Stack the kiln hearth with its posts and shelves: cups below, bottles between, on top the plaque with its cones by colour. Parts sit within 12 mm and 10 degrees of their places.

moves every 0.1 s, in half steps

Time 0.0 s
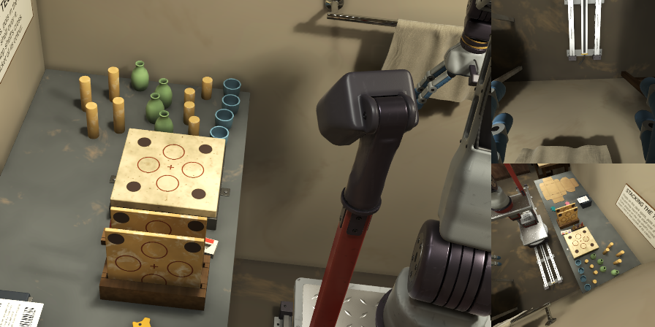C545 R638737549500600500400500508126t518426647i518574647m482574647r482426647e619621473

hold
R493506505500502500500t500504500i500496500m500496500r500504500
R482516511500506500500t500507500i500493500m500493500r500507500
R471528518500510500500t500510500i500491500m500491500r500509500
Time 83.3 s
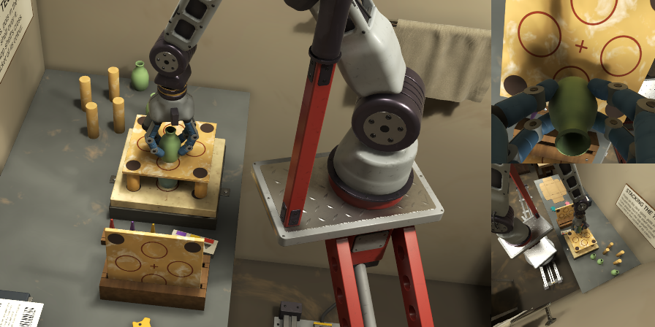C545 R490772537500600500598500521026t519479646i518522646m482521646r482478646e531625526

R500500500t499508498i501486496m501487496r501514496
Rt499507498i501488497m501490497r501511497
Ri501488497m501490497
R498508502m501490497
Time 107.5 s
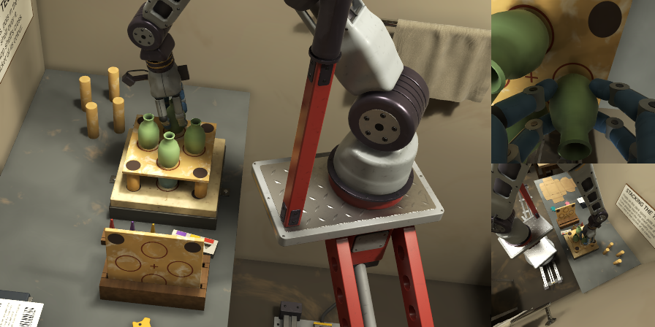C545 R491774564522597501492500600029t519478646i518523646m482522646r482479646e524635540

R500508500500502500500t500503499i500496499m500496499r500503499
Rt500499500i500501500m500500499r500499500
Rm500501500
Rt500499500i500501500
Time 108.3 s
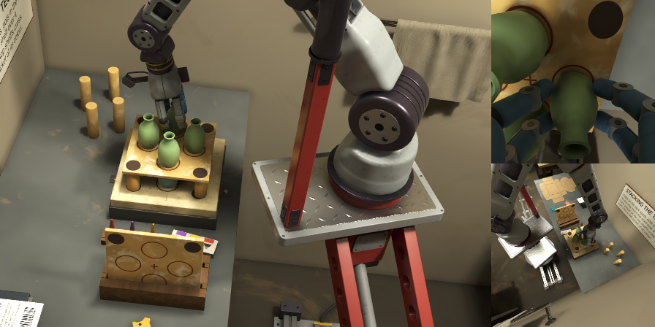C545 R491775564522597501493500600036t519475646i518527646m482526646r482476646e524635541

Rt499497500i500503500m500503500r500496500
Ri500500501
R500488500i500499500
R500470500
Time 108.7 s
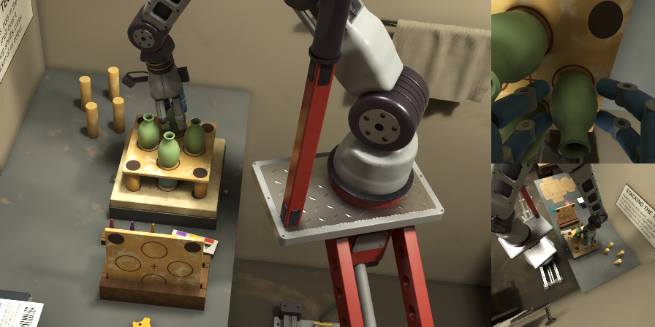C545 R491775564522597501493500600044t519470646i518531647m482530646r482470646e524635540

R500446500
R498430502
R491434516500494502500
R478450535498488502500i500499500m500499500
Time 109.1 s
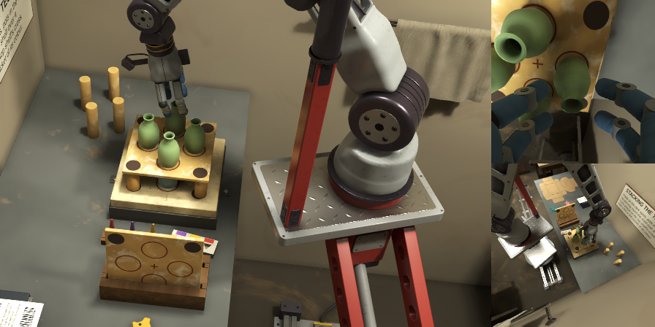C545 R490762565522598502492500600043t519470646i518530646m482530646r482470646e531628538

R464476559497480505500
R454496580495472507500t500504499i500494499m500494499r500506499
R448516591496468509500t500502500i500498500m500498500r500502500
R446524591498468509500t500502500i500497500m500497500r500503500
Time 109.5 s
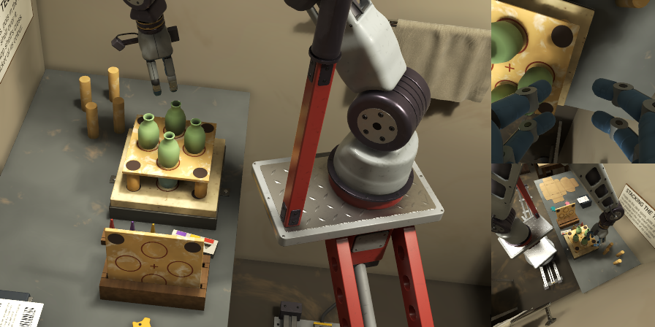C545 R483759577518598502477502597039t519472646i518527646m482527646r482473646e529632544

R445530589498468509500t500506499i500491498m500491498r500508498
R445530589498466509500t500501501i500501501m500500501r500500501
R446530591498466509500t500499501i500503501m500503501
R446530591498468509500
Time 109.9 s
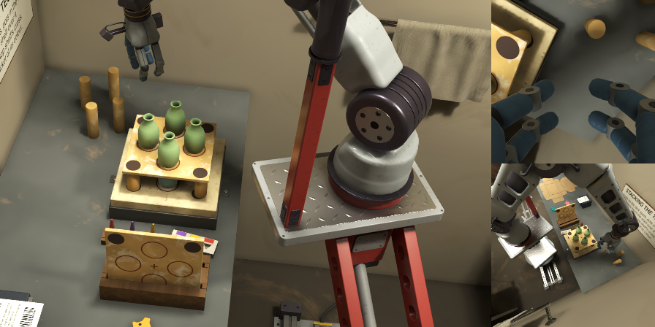C545 R470766598511599503452503588035t519474647i518525646m482525646r482475646e523644555

R447532589496468509500r500498500
R447532589496468509500
R447536589498468509500
R449542587498470509500
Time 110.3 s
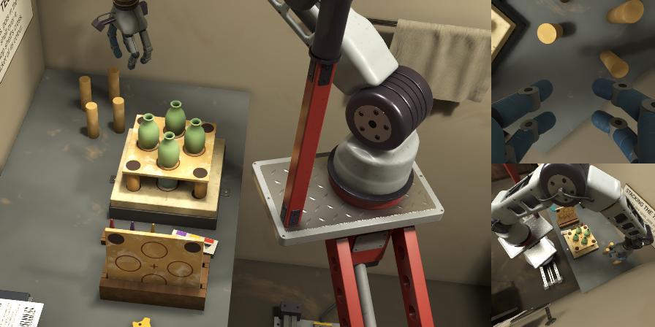C545 R460772614506600501436502577037t519473647i518527647m482527647r482473647e518659566

R455554575498474509500
R463564562497478507500
R475562541499484504500
R488550523
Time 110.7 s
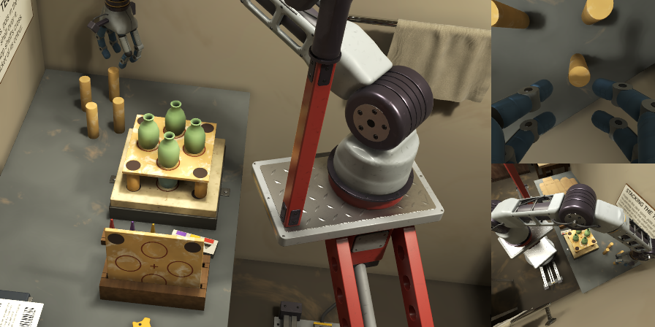C545 R451785629501600499423501563037t519473647i518527647m482527647r482473646e514679575

R495528505
hold
hold
hold
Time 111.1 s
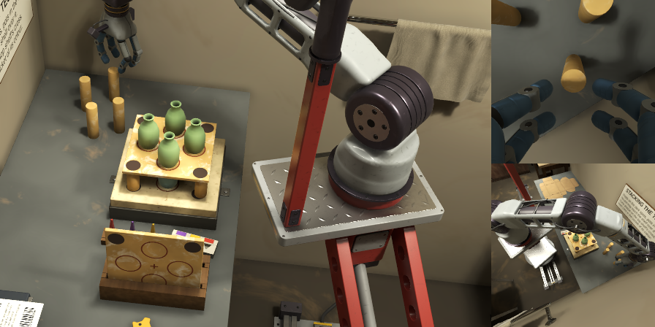C545 R450788630500600500422500563037t519473647i518527647m482527647r482473646e514682575

R498516502500498502500
R498532502t500502500i500498500m500498500r500501500
R500544502500498500500t500506500i500495500m500495500r500505500
R500540500i500495500m500495500
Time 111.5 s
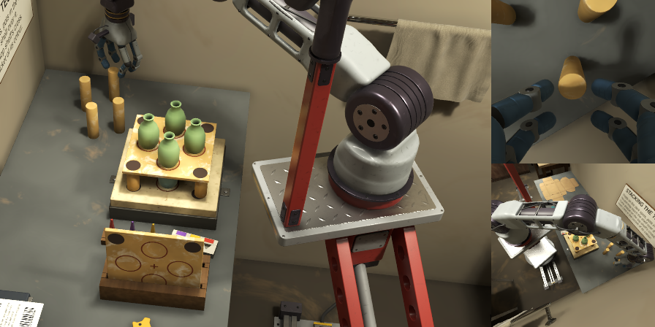C545 R450793630500600500421500562033t519476647i518525647m482525647r482475646e513685576

R500526500t500506500i500495500m500495500r500505500
Ri500496500m500495500r500505500
Rt500505498i500494498m500494498r500506498
R500500500t500510496i500485495m500487495r500513495
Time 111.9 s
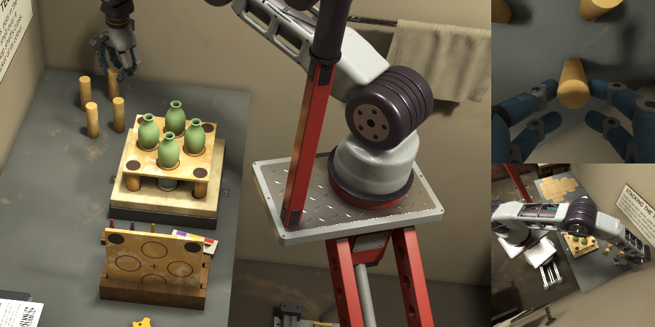C545 R450797630500600500421500562025t519480647i518521647m482519646r482481646e513688576

R500498500m500488495
R502482498i500485495r500508497
R507464493i500486495m500497499
R526446475i500487496m500500501r500500501
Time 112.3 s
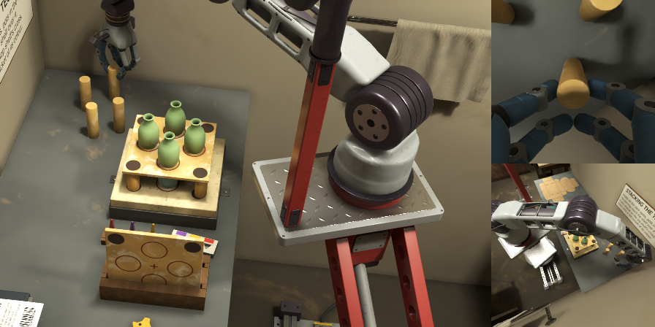C545 R451793630500600500421500562023t519481646i518520646m482508642r482492642e513684576

R547440457t500508497i500488496m500501501r500499501
R564438439
R571448432t500507497i500489496m500502500r500498500
R576454429t500506498i500490497m500503501r500497501
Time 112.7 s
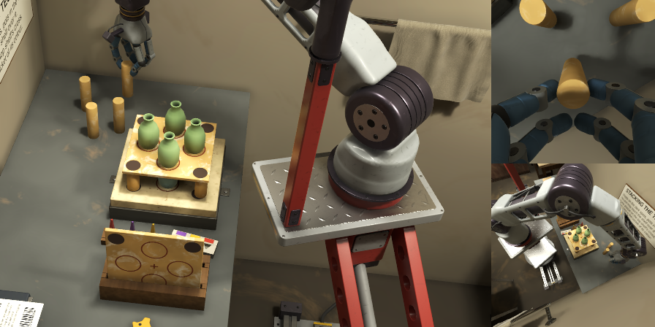C545 R462782619499600500421499562023t519481646i518520646m482509643r482491643e519662570

R576456429i500491497m500504501r500496501
R578456427t500508497i500489496m500500501r500500501
R578456427t500509497i500487495m500497499r500503499
R578456427t500511497i500484495m500494498r500506498
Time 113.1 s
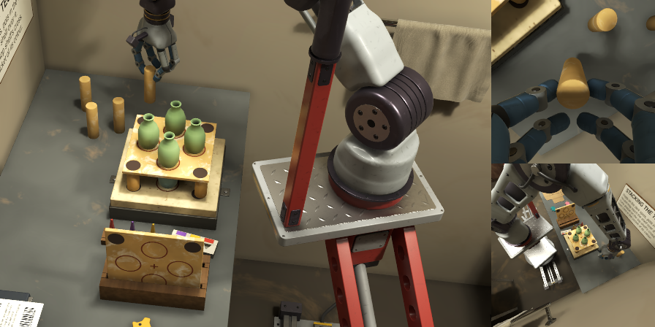C545 R476774606499600500421499562023t519481646i518520646m482511643r482489644e529643561

R576456429500500498500i500485495
R576456427t500510497i500487496m500499500r500501500
R578458427t500508498i500489497m500503502r500497502
R578458427t500506498i500492498m500506502r500494502
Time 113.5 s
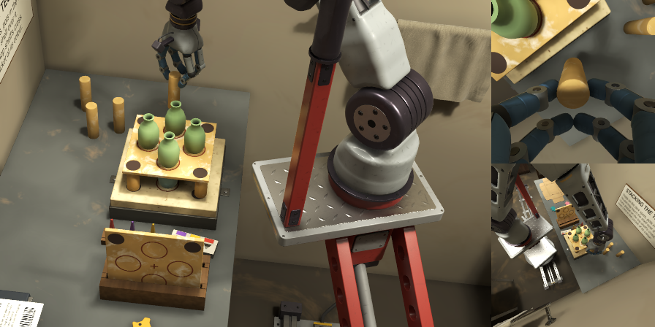C545 R494765589500600501421499562023t519481647i518520647m482508643r482492643e540628551

R578460429t500504498i500494498m500507502r500493502
R573470432t500503499i500495499m500506502r500494502
R568482437i500496499m500505502r500495502
R549500454t500504499i500494498m500501501r500499501
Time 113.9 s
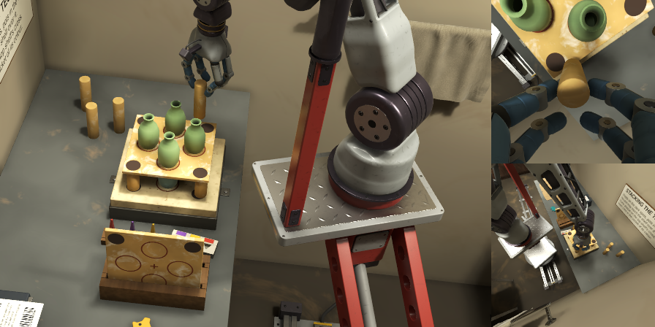C545 R509758575500600501421499562024t519480647i518521647m482515645r482484645e551618541

R529514472500502500500t500505499i500493498
R510516490t500504499i500494498
Ri500495499m500501500r500499500
R500500500t500503499i500496499m500502500r500498500
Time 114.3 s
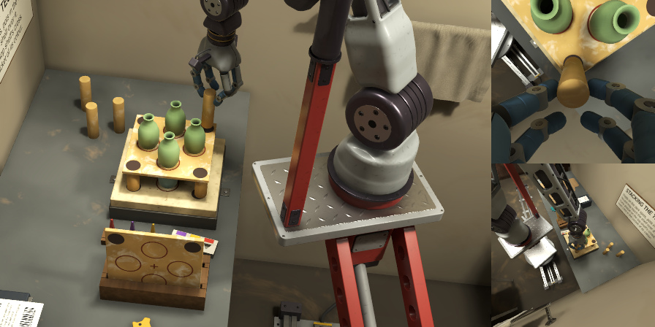C545 R513761571500600501422499562024t519481647i518521647m482515646r482484646e552617540

Rm500503500
R500500500t500502499i500497499r500498500
R498506502
R497514505m500499500r500499500
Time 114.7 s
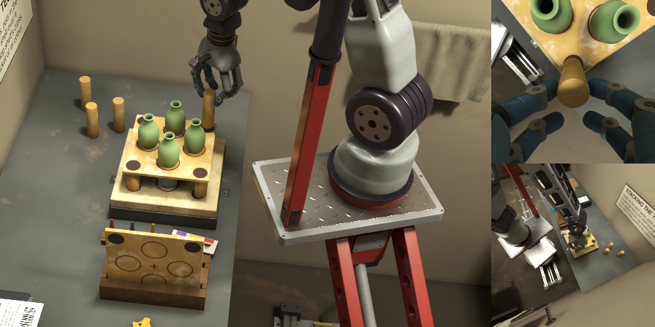C545 R513761571500600501422499562025t519480647i518521647m482518646r482482646e551617540

Rt500501500i500499500m500499500r500501500
R498504502500502500500t500500501i500501500r500501500
Rt500499500m500501500r500499500
Ri500501500m500502500
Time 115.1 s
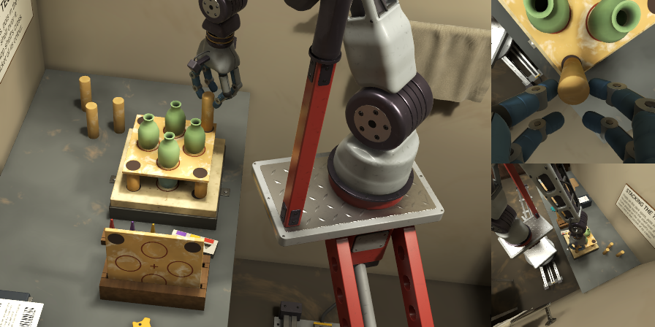C545 R512762572500600501422499563026t519480648i518522647m482517646r482482646e550618542

Rt500498500i500501500m500503500r500498500
Rt500497500i500503500m500504500r500497500
Rt500494499i500505499m500506500r500494500
Rt500496500i500503500m500505501
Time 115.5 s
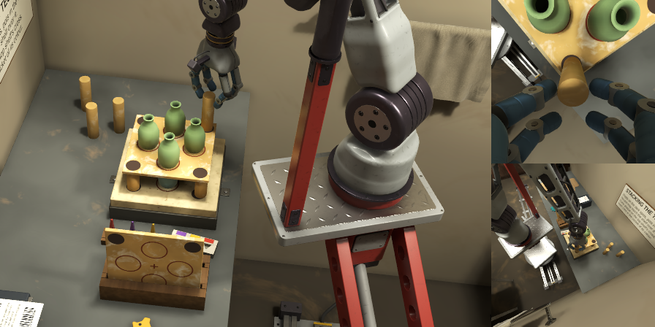C545 R512762572500600501422499563033t519476647i518525647m482521646r482479646e550618542

Rt500498500i500502500m500504501r500496501
R500494500
R500478500m500502500
R496460501r500499500
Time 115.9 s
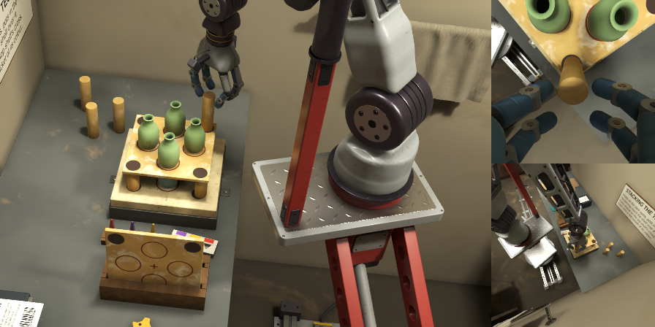C545 R512761572500600501422499563036t519474647i518526647m482525647r482475647e551618541

R489446506
R474450513t500499500m500501500r500498500
R454474525
R433506535r500499500
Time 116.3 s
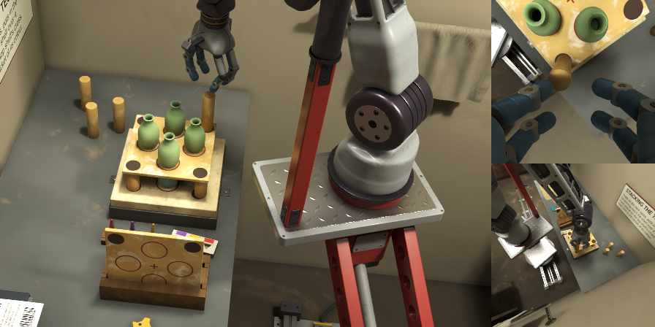C545 R507752575500600501422499563037t519473647i518526647m482526646r482473647e554615538

R420536541
R414554542500498500500
R414564542
R417566544
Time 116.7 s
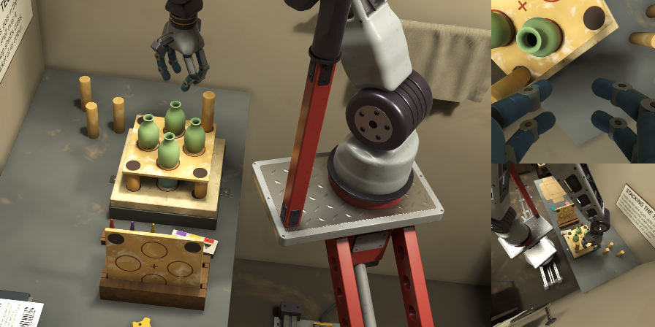C545 R490761583500600500422500563037t519473647i518526647m482526646r482473647e539626547

R417566544
R415566544
R414566542
R418566541498498500500
